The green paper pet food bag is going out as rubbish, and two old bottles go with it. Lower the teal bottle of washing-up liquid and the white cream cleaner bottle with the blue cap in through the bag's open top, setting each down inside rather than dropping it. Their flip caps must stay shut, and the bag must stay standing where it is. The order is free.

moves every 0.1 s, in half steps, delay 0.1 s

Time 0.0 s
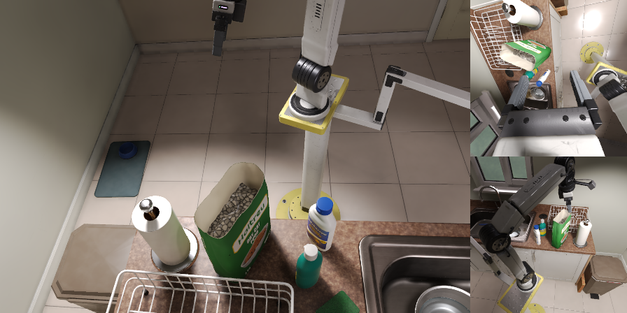C553 R478615409473594479506524597068

hold
R505508493
R511520479502498502500
R522534463503494505500
R530550446503492505500
R538560435503492505500
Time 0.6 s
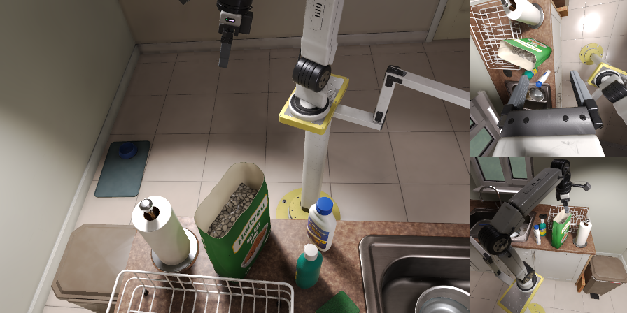C553 R482622402472594479502522598068

R539564429503490505500
R539566429505490507500
R541566431505492507500
R541566431505490505500
R539564429505490505500
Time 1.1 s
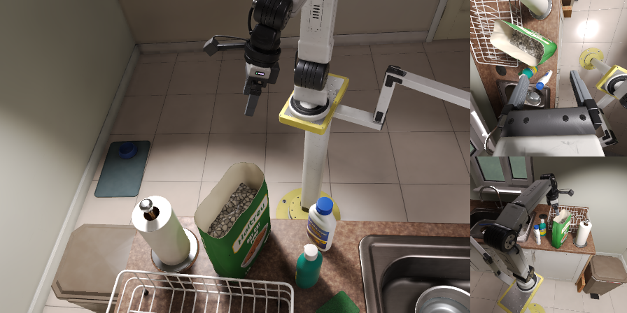C553 R493640383468593481493517598068

R539566429505490505500
R541566431503492505500
R541566431503492505500
R539566431505490507490
R537566431505490507500
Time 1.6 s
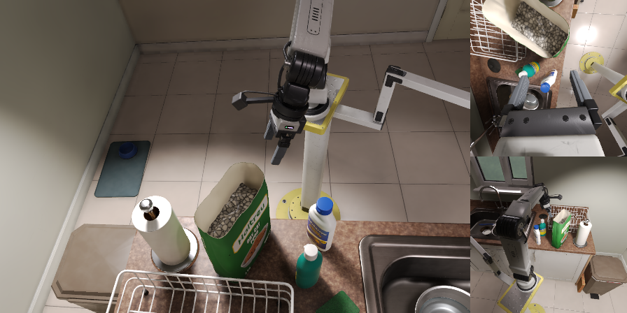C553 R503657364465592483484512598058

R537566431505490505500
R535568430505490505500
R533570430505490505500
R531572432505492505500
R529572432505492505500
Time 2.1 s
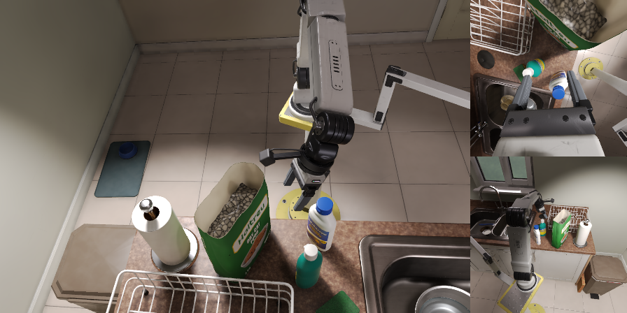C553 R512676346462591485475506597058

R528572433503490505500
R526570435503490505500
R520560446503492505500
R516546460503494505500
R510528475502496502500
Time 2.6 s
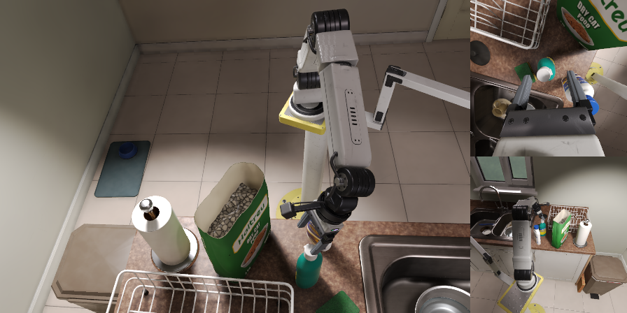C553 R519693330459590485468501595058

R504514488
R501504496
hold
hold
R500500500500492500500
R502508498500484500500
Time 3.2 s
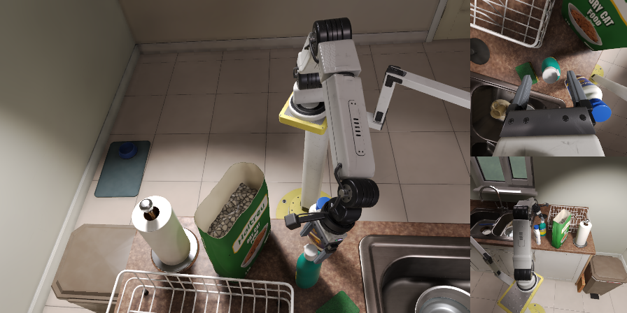C553 R519695329459590485466500594058

R502530498500484500500
R500554500500486500500
R500572500
R500576500500496500500
R500564500
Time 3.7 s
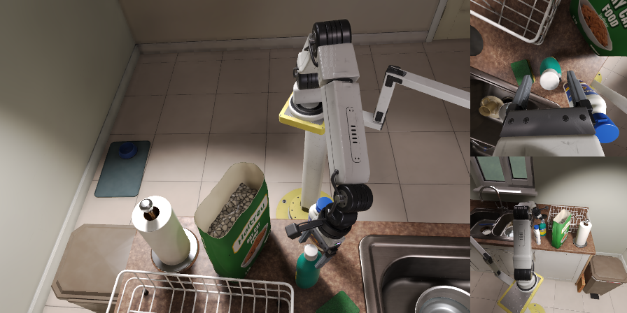C553 R520707328461590480456500590058

R500544500500500500500
R500524500
R500512500
hold
R500504500500500500493
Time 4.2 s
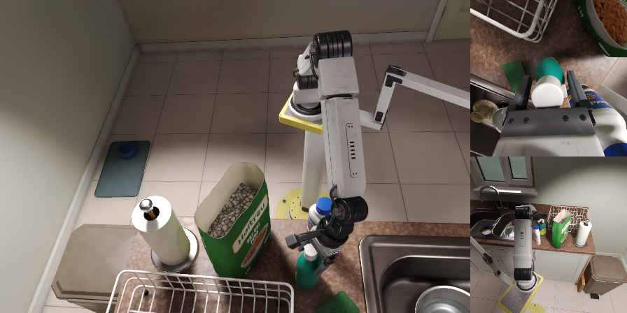C553 R519715328461590480455500590058

hold
R500504502500500500493
R500502500
R500502500500500500493
hold
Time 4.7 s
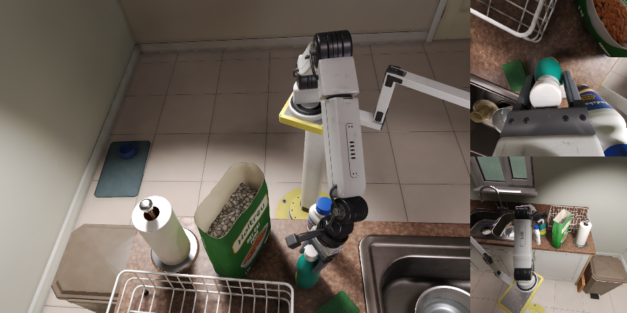C553 R520715328461590480455501589041

R500502500502500500493
hold
R500502500500500500493
hold
R500502500500500500493
